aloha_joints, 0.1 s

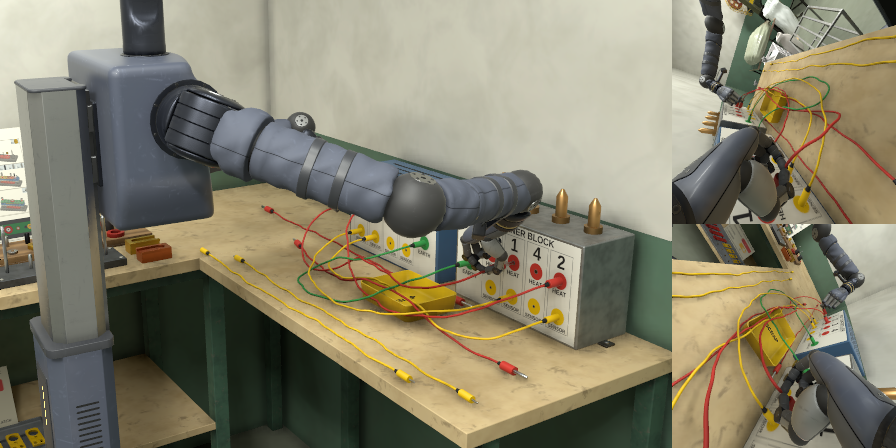R joints 65 44 -72 69 110 -64 -97, 616 -228 960, 32 6 -95, -22 98 -1, 0, tips 18 38 107, 19 52 108, 7 45 63, -11 44 56, -22 42 51. L joints 35 39 -20 78 84 -85 -103, 579 281 961, 40 -11 -91, 26 97 0, 0, tips 18 -38 106, 19 -51 108, 7 -44 70, -10 -41 62, -22 -39 57. Torso joints 791. Base. Camera -403 -1475 1542, 46 84 -29, 87 -49 0
[0.612, 0.674, -0.341, 1.360, 1.463, -1.492, -1.793, 0.00, 0.018, -0.038, 0.106, 0.019, -0.051, 0.108, 0.007, -0.044, 0.070, -0.010, -0.041, 0.062, -0.022, -0.039, 0.057, 1.134, 0.767, -1.259, 1.198, 1.928, -1.112, -1.697, 0.00, 0.018, 0.038, 0.107, 0.019, 0.052, 0.108, 0.007, 0.045, 0.063, -0.011, 0.044, 0.056, -0.022, 0.042, 0.051, 0.791, 0.000, 0.000, 0.000]

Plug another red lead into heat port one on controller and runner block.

[0.643, 0.657, -0.352, 1.309, 1.458, -1.497, -1.818, 0.00, 0.018, -0.043, 0.104, 0.020, -0.045, 0.104, 0.007, -0.044, 0.071, -0.010, -0.041, 0.062, -0.021, -0.039, 0.057, 1.145, 0.749, -1.259, 1.164, 1.927, -1.127, -1.705, 0.00, 0.020, 0.055, 0.097, 0.022, 0.036, 0.097, 0.007, 0.045, 0.062, -0.011, 0.044, 0.055, -0.022, 0.042, 0.051, 0.791, 0.000, 0.000, 0.000]
